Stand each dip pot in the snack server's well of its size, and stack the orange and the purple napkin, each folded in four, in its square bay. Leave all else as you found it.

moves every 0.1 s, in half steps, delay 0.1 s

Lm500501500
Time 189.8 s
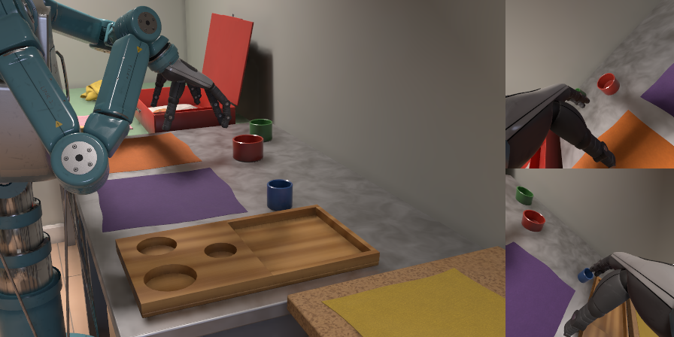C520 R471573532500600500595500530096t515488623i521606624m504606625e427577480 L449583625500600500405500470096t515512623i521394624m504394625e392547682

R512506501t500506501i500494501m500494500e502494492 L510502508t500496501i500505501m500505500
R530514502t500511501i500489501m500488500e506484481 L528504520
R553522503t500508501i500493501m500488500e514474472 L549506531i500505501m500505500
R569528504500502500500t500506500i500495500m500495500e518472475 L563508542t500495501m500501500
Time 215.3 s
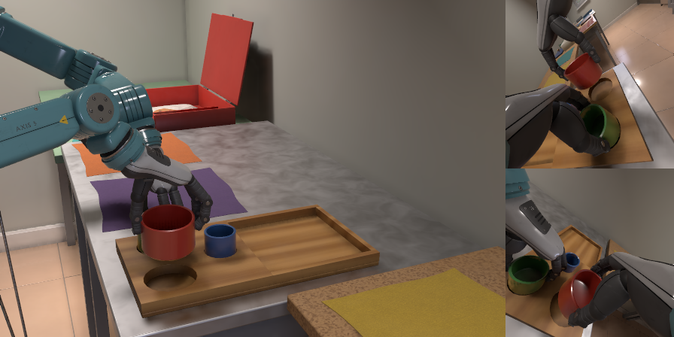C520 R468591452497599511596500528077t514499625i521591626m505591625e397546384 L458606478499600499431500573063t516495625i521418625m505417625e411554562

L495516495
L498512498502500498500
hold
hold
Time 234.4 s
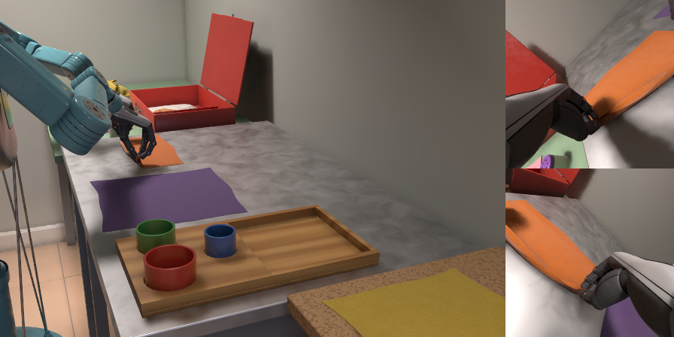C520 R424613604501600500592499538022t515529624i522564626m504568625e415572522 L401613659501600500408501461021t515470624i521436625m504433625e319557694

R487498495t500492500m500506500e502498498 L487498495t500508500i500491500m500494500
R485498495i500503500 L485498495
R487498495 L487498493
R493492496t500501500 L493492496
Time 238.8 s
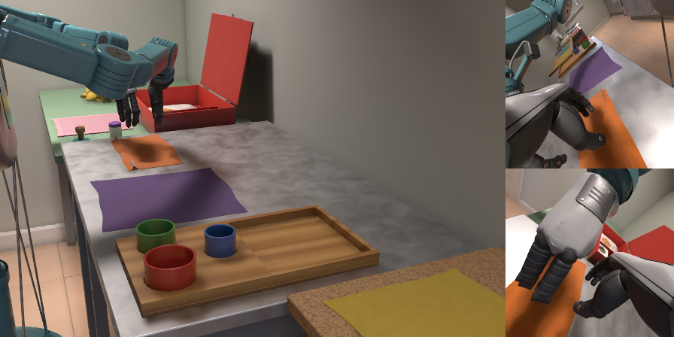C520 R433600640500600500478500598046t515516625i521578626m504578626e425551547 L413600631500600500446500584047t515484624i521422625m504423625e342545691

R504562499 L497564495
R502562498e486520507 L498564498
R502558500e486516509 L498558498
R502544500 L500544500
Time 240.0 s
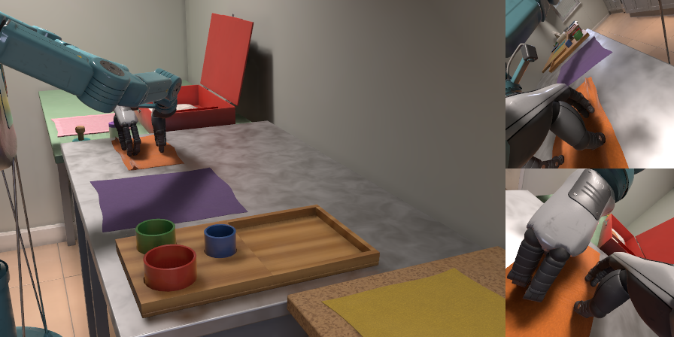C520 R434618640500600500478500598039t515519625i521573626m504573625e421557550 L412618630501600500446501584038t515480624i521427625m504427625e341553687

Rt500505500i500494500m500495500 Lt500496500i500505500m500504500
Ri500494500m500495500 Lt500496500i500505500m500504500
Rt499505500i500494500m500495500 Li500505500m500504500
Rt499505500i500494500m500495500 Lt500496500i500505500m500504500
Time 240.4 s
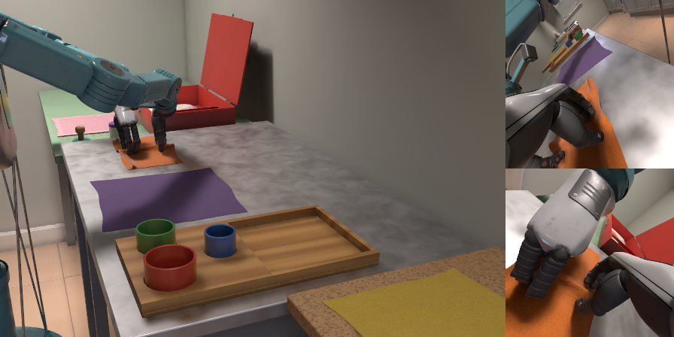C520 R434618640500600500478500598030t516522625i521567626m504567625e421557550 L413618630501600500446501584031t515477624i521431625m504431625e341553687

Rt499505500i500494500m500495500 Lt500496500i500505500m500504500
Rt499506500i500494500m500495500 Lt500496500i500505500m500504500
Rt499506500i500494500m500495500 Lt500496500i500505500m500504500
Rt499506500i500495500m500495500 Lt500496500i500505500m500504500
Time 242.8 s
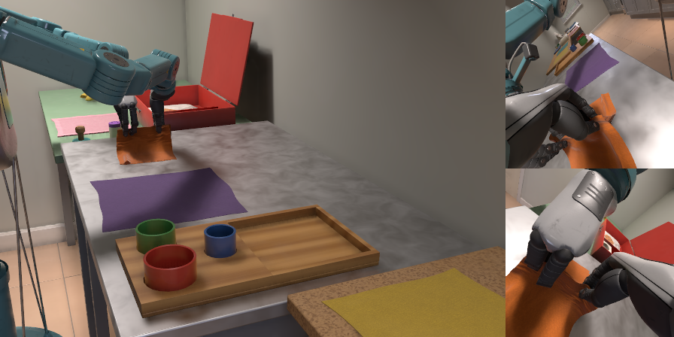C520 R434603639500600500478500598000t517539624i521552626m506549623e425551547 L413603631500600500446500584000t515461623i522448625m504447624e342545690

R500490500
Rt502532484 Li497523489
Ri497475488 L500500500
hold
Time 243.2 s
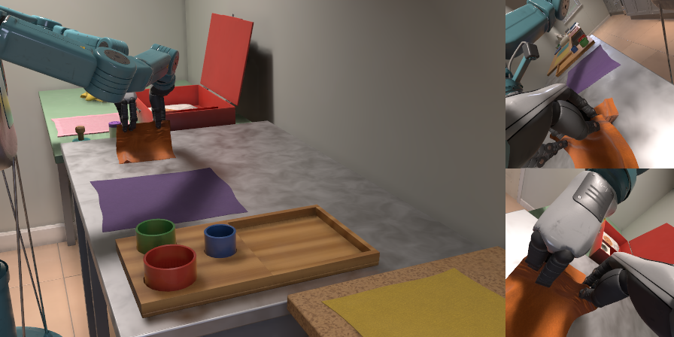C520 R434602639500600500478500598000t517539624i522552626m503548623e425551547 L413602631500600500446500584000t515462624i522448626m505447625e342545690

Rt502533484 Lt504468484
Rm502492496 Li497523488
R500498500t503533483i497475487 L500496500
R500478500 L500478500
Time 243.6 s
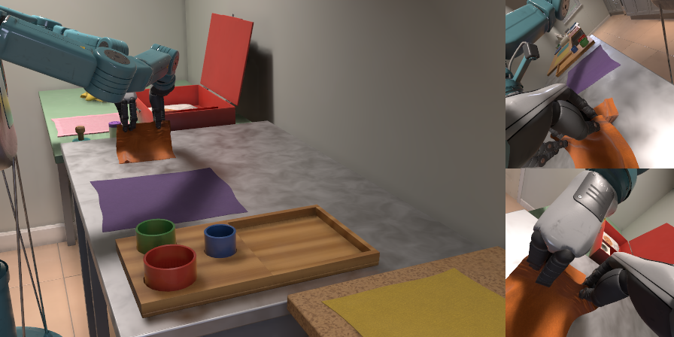C520 R434602639500600500478500598000t517539624i521552626m507548624e425551547 L413601631500600500446500584000t515462624i522448626m505447625e342545690

R500452500500498500500 L500456500
R502426502500494500500 L500432500500494500500
R503414507500488500500 L502418502500488500500
R506418522500482500500 L508420510500484500500
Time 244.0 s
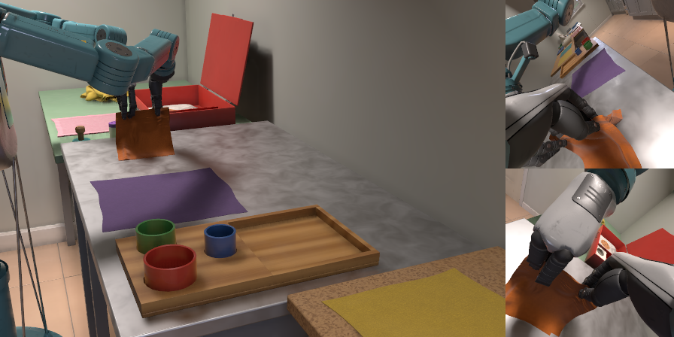C520 R434588640500600500474500597000t518539624i522552626m508548624e428545548 L413588631501600500443501582000t515462624i522448626m505447625e342539693

R509430537500480500500 L515430517500480500500m500511494e501458513
R509454543500480500500 L517452524500480502500
R508476539500482500500 L519472527500482502500
R505492524 L513488517500488500500
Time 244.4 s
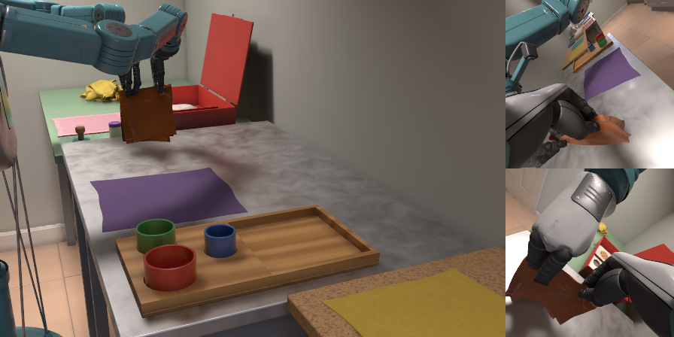C520 R436577648499600500460500592000t518539624i522552626m508548624e425537560 L417577636500600500432500573000t515462624i522448626m506447625e342532694

hold
hold
hold
hold
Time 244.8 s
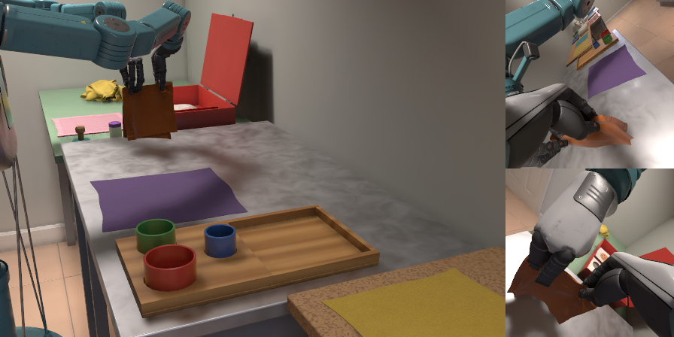C520 R436577649500600500459500591000t518539624i522552626m508548624e425536562 L417577636500600500430500572000t515462624i522448626m506447625e342532694

hold
hold
hold
hold
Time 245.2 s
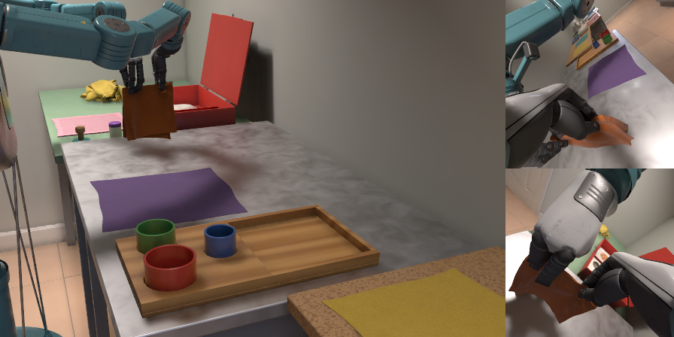C520 R436577649500600500459500591000t518539624i522552626m508548624e425536562 L417577636500600500430500572000t515462624i522448626m506447625e342532695

hold
B501496499
B502488497
B504480495
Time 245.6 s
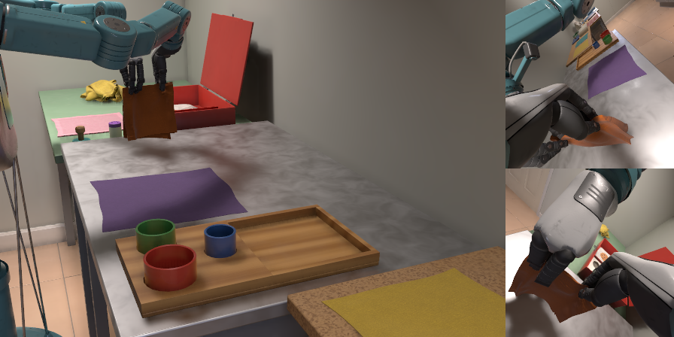C520 R437577647500600500460500592000t518539624i522552626m508548624e426536560 L418577635500600500431501572000t515462624i522448626m506447625e344532693

B506471493
B508464490
B509457489
B510451487
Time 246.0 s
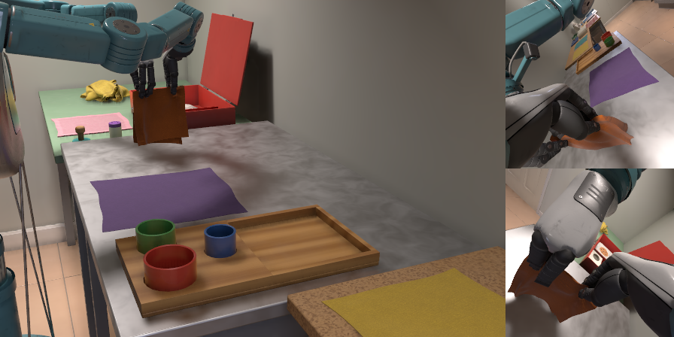C520 R452577628500600500463500593000t518539624i522552626m508548624e436536544 L433577617500600500433500574000t515462624i522448626m506447625e358532680

B512445486
B513441485
B513437484
B513435483
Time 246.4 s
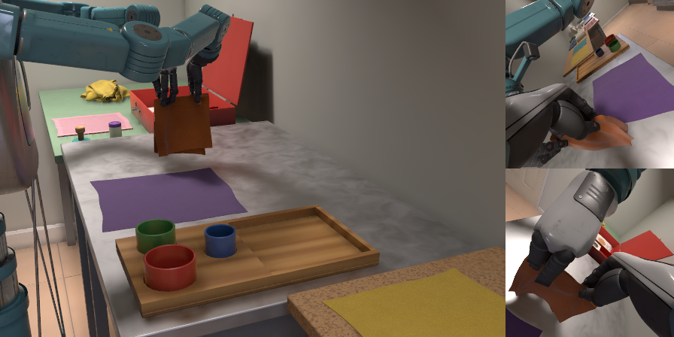C520 R470577604500600500467500594000t518539624i522552626m508548624e452536518 L450577593500600500436500577000t515462624i522448626m506447625e380532657

B513434483
B513434483
B513435483
B513437483
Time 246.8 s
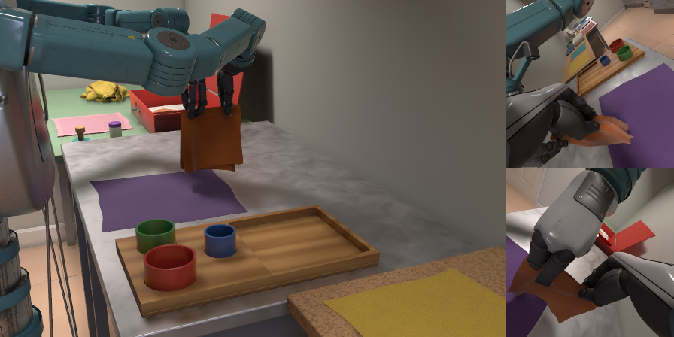C520 R491577572500600500472499596000t518539624i522552626m508548624e468536487 L470577563500600500441500580000t515462624i522448626m506447625e403532630

B513440484
B512445486
B510450487
B509456488
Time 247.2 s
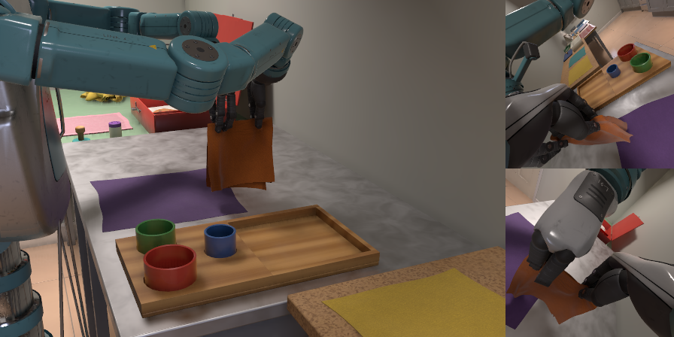C520 R507577544500600501476499597000t518539624i522552626m508548624e480536461 L486577536500600500444500583000t515462624i522448626m506447625e423532606

B508463490
B506471493
B505478495
B503486496
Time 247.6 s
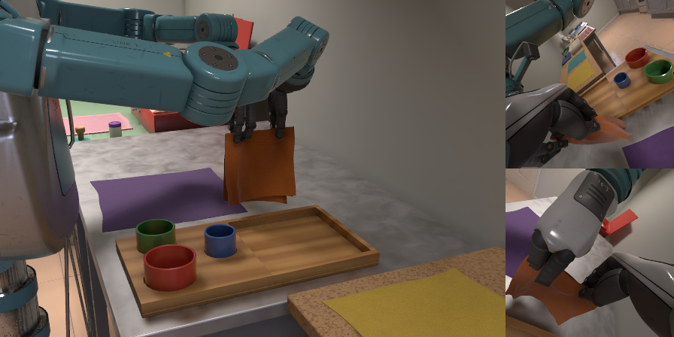C520 R515577529500600501479499598000t518539624i522552626m508548624e486536446 L494577521500600500446500584000t515462624i522448626m506447625e433532593

hold
hold
hold
hold
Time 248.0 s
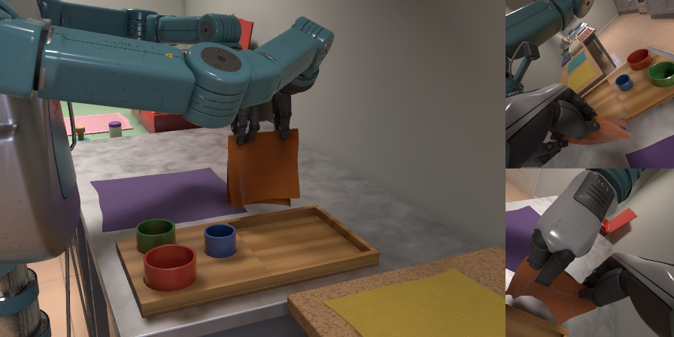C520 R516577528500600500479500598000t518539624i522552626m508548624e487536445 L495577520500600500447500585000t515462624i522448626m506447625e433532592

hold
hold
hold
hold
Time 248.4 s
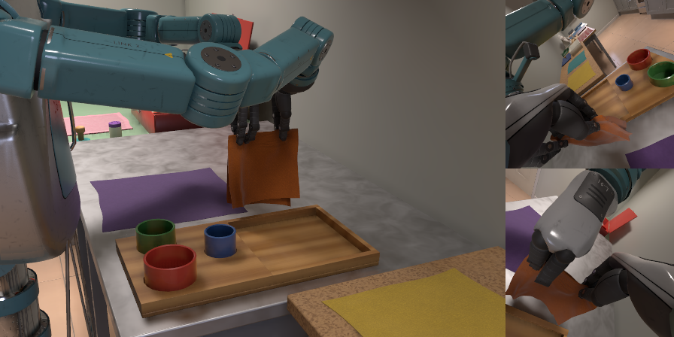C520 R516577528500600500479500598000t518539624i522552626m508548624e487536445 L495577519500600500447500585000t515462624i522448626m506447625e433532592

hold
hold
hold
hold
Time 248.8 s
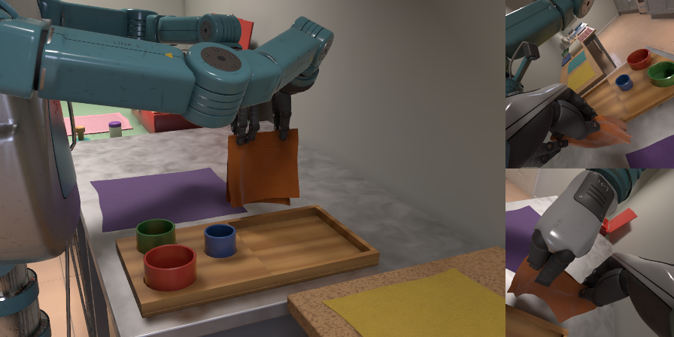C520 R516577527500600500479500598000t518539624i522552626m508548624e487536445 L495577519500600500447500585000t515462624i522448626m506447625e433532591

hold
hold
hold
hold
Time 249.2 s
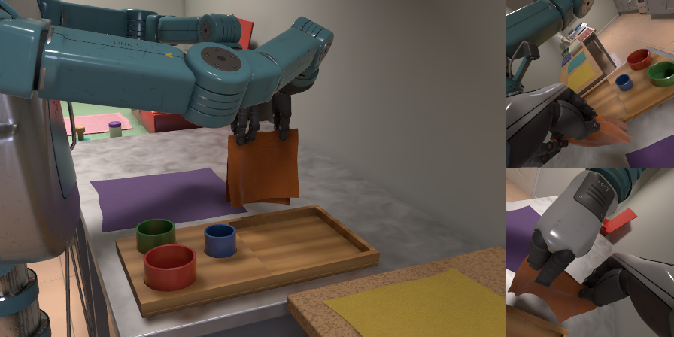C520 R516577527500600500479500598000t518539624i522552626m508548624e487536445 L495577519500600500447500585000t515462624i522448626m506447625e433532591

hold
hold
hold
R506508483 L506508483
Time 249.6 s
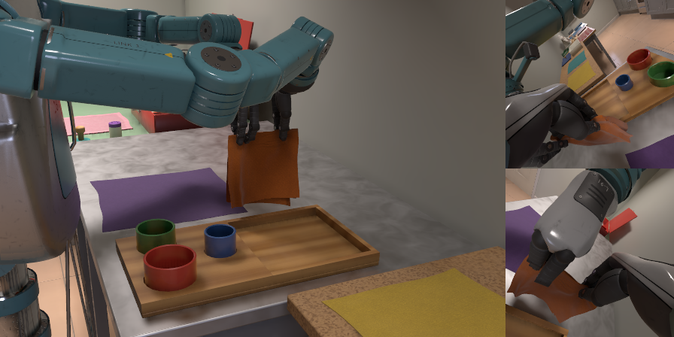C520 R516577527500600500479500598000t518539624i522552626m508548624e487536445 L495577519500600500447500585000t515462624i522448626m506447625e433532591

R513518466 L514518464
R521526449 L519526449
R523528441 L522528443
R523528439 L523528439
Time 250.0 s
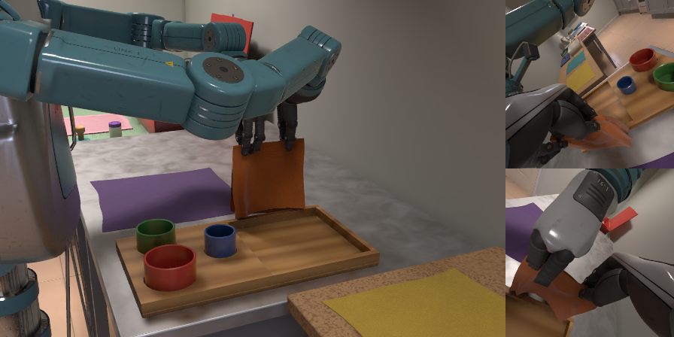C520 R520582516500600500479499598000t518539624i522552626m508548624e488540436 L499582508500600500447500585000t515462624i522448626m506447625e440535584

R523528439 L524526438
R526528438 L524528438
R526528438 L525528440
R525530440 L525530440e528510445
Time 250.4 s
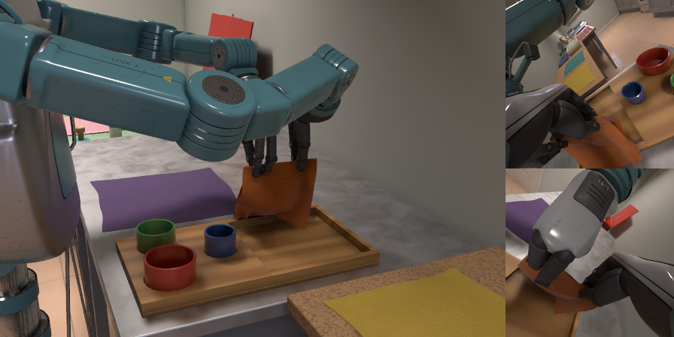C520 R525588504500600501479499598000t518539624i522552626m508548624e488544427 L504588496500600500447500585000t515462624i522448626m506447625e447539572

R525534442500498500500 L523534441e524510444
R522540445 L522540445
R521546449 L521546449
R520552453 L518552455
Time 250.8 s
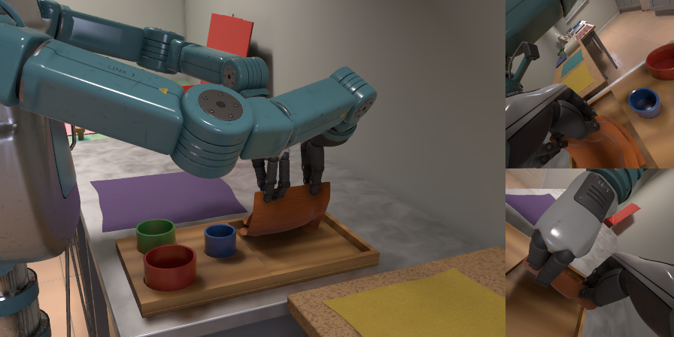C520 R530598491500600501478499598000t518539624i522552626m508548624e487547421 L509598483500600500447500585000t515462624i522448626m506447625e451542560

R517554459 L517554459
R514556464 L516556463
R513556468t502533484i496475488m497492495 L513556468i497522489
R509546477t500523489i498485493m497497497 L509548477t503477490i498514493m499505497
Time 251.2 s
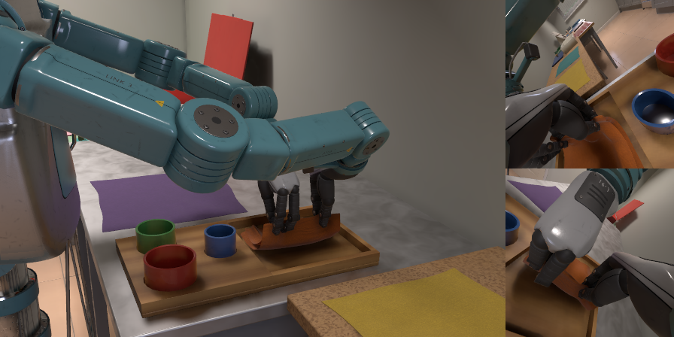C520 R533608484500600501478499598000t518539624i522552626m507548624e485551420 L512608476500600500447500585000t515462624i522448626m506447625e452548548

R507534485t498504497i499501498m498509500 L508534483t501496497i499497499m498494499
R507516485t498490500i499513500m500516502 L505516485t500509500i500487500m498487500
R508502483t497486501i498514499m500518502 L508502483t500512501i500485500m499487501
R508496481t499485501i498513499 L508498481t500514502i500487500
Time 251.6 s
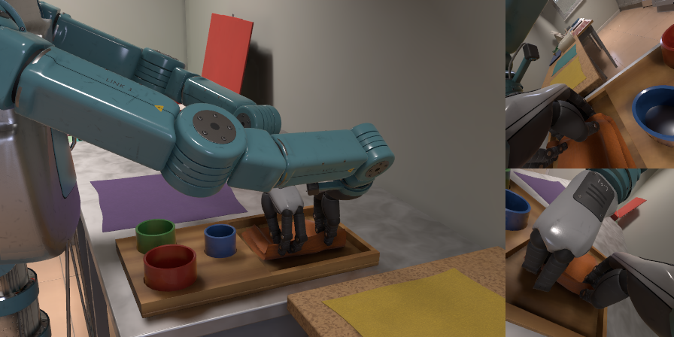C520 R535613481500600501478499598013t516533624i522561626m504562625e485552421 L514613472500600500447500585015t515467623i521438625m504437625e452550542

R508496483t499493501i499506500m500505500 L506496483t500506501i500495500m500497500
R504498489t500499500i499501500 L504498491
Li500501500
Ri500499500
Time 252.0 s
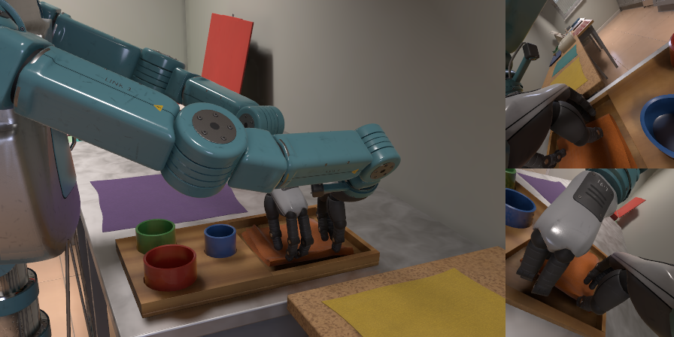C520 R536612478500600501478499598024t515527624i521566625m504567625e485552420 L515612470500600500447500585025t515473624i521433625m504434625e452550539

hold
hold
hold
R500500502
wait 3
R500492498e504492491 L501488496
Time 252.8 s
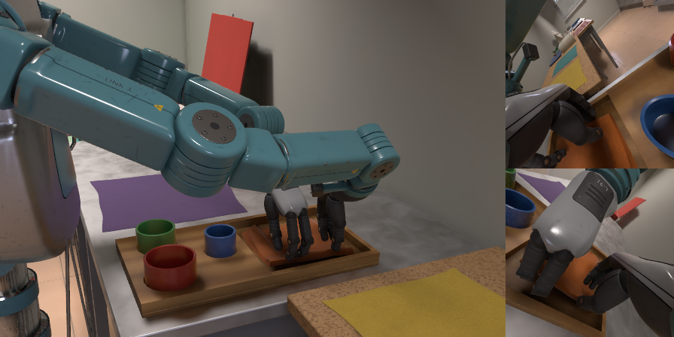C520 R536612479500600501478499598024t515527624i521566625m504567625e485552420 L515612470500600500447500585025t515473624i521433625m504434625e452550539

R501484494500502500500 L504474493
R504478493500506500500 L504462493500496500500
R503474497500512500500t500497500i500503500m500503500 L501454496500490500500t500503500i500497500m500497500e509472514
R500468498500518500500t500491500i500509500m500508500 L499446504500486500500t500508500i500491500m500491500e511466525
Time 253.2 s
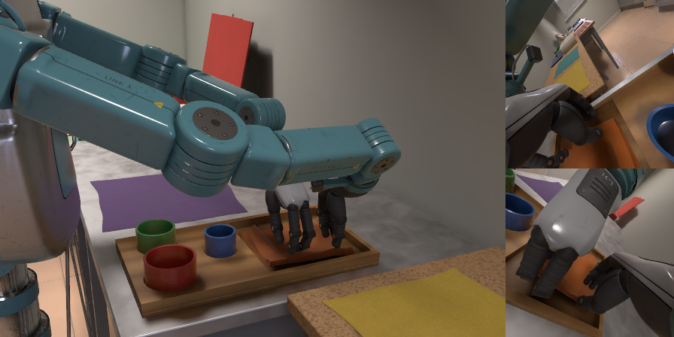C520 R536608477500600500483500599025t515527624i521567625m504567625e486550415 L515605469500600500444500583026t515474624i521433625m504433625e454546541

R498466500500522500500t500488500i500512500m500511500 L496442509500482500500t500511500i500489500m500488500e509468533
R498462502500526500500 L488448526500480500500e504474548
R497458503500528500500 L479458541500478500500e497478561
R491458506500528500500i500501500 L472474553498476502500m500499500
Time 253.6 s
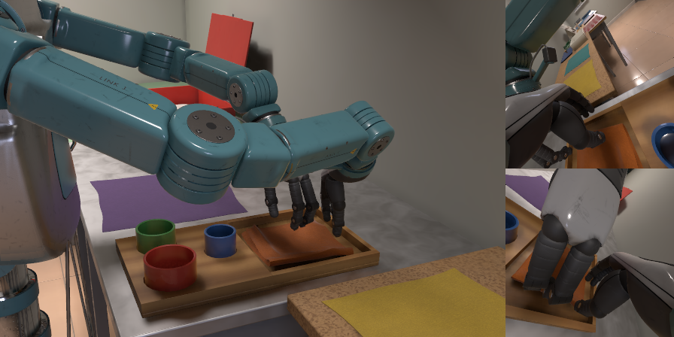C520 R536601478500600500499500600046t515516624i521578625m504578625e485549407 L513595472501600500434500575046t515483624i521423625m504422625e455540551

R482462506500530500500 L469488559498476502500
R471470504500532500500 L469496561500474502500
R460480504502532500500 L467500560502474500500
R454488503502534500500 L467502560500474500500
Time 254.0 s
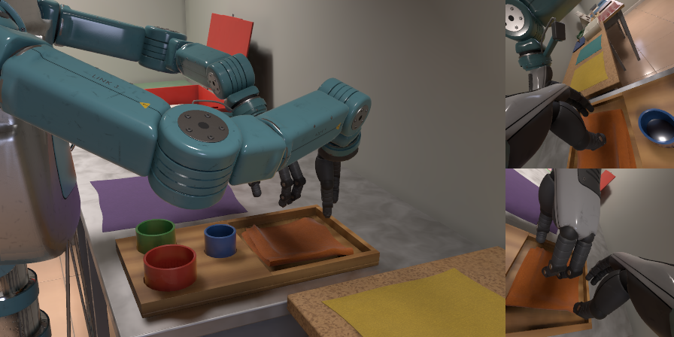C520 R530593479501600500524500597048t515515624i521578625m504578625e483548398 L506592487501600500420501560048t515484624i521422625m504422625e450540565

R453496502500536502500 L469502561500472502500
R451500502500536502500 L469502561500472502500e471502549
R451502500500536502500 L469502561500472500500e472500547
R451500500502536500500 L467502560502472500500
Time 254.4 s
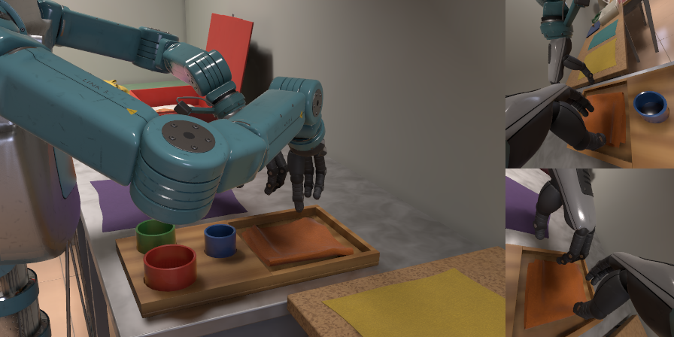C520 R520592479500600500549500587048t515515624i521578625m504578625e480549391 L499592500501600499409501541048t515484624i521422625m504422625e444541576

R451502500502536500500 L467504560502472502500
R453502502500536500500 L469502561500472500500
R453502502500536502500e493514503 L469502561500472500500
R455502501500536502500e494514507 L469502561500472502500
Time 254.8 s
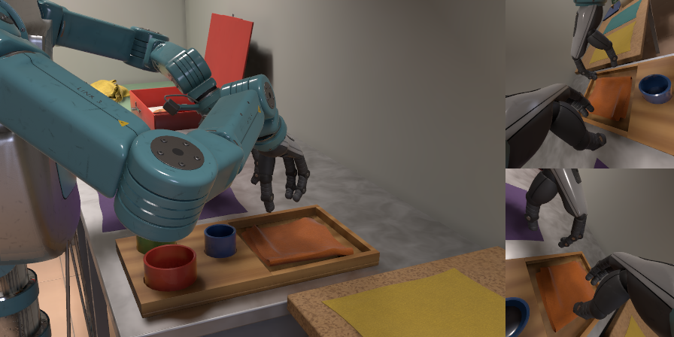C520 R510593479501600500568499573048t515515624i521578625m504578625e477553390 L493593511501600500403501524048t515484624i521422625m504422625e436543585

R457502501500534500500 L469502561502472502500
R459504501500532500500 L469502561502474500500
R461502500500532502500 L469502559500474500500
R465502501500530502500 L470502555500476500500
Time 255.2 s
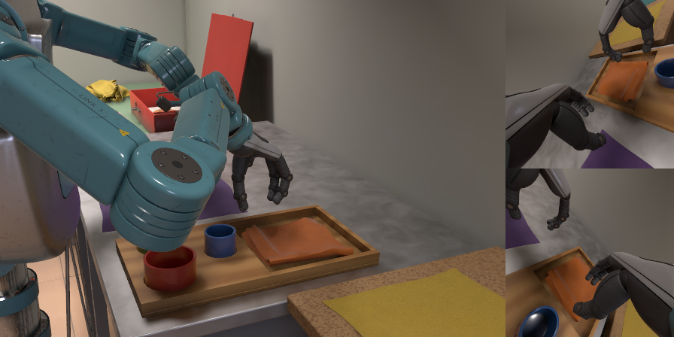C520 R501593479501600500584499554048t515515624i521578625m504578625e476557393 L486593525501600500400501504048t515484624i521422625m504422625e427544593

R469502500500528500500 L473502549502478500500e470494524
R473502500500528500500 L479502542502478500500e477492520
R477502501500526500500 L482500535500478500500
R484500501498524500500 L484502527500482502500
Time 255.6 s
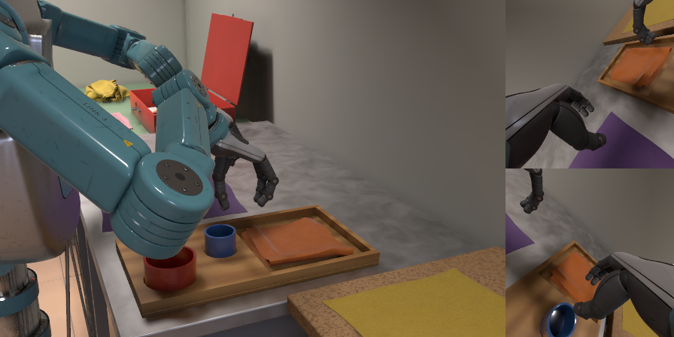C520 R495593479500600501594499535048t515515624i521578625m504578625e475562399 L480593535501600500401501486048t515484624i521422625m504422625e421543597

R486500499498520500500 L489502522500484502500
R492500500500512500500 L496500511500490500500
hold
hold
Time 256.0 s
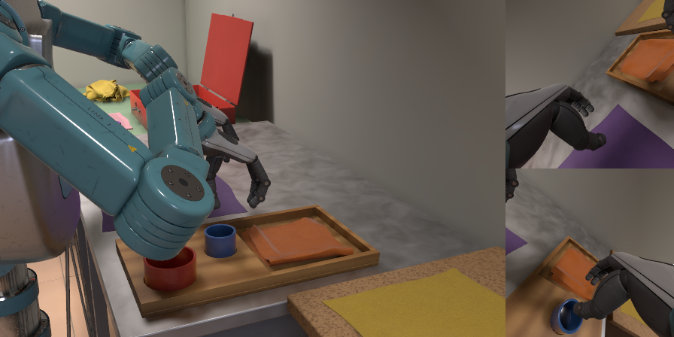C520 R492593479501600501597499523048t515515624i521578625m504578625e475564402 L478593539501600500403501477048t515484624i521422625m504422625e420543598

hold
B499504501
B494513504
B488526509
